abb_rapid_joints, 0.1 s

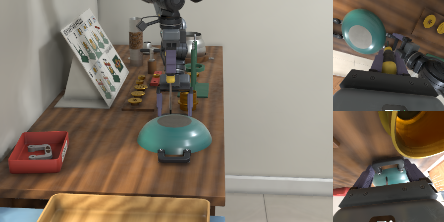R joints -7 34 -86 78 19 -15 17, 72 -101 23, 26 43 -87, -85 52 0, 85. L joints 29 -4 -102 86 -79 -60 -27, 97 -83 183, 0 0 -100, -45 -89 0, 30. Torso joints 739. Base. Camera 910 1319 643, -46 -81 -35, -87 50 -1
T_ROB_R: MoveAbsJ [-7.2,34.3,-86.0,78.0,18.5,-15.0,17.5], vmax, fine, tool0;
T_ROB_R: g_MoveTo 84.9;
T_ROB_L: MoveAbsJ [29.2,-3.7,-101.6,86.3,-78.7,-60.0,-26.6], vmax, fine, tool0;
T_ROB_L: g_MoveTo 30.3;
Set_torso [739.1];
Set_base [0.0,0.0,0.0];

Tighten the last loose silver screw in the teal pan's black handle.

T_ROB_R: MoveAbsJ [-7.1,34.3,-86.0,77.8,18.3,-15.0,17.5], vmax, fine, tool0;
T_ROB_R: g_MoveTo 75.0;
T_ROB_L: MoveAbsJ [25.1,-1.1,-101.4,89.5,-80.0,-64.8,-15.9], vmax, fine, tool0;
T_ROB_L: g_MoveTo 0.2;
Set_base [0.1,0.2,0.0];
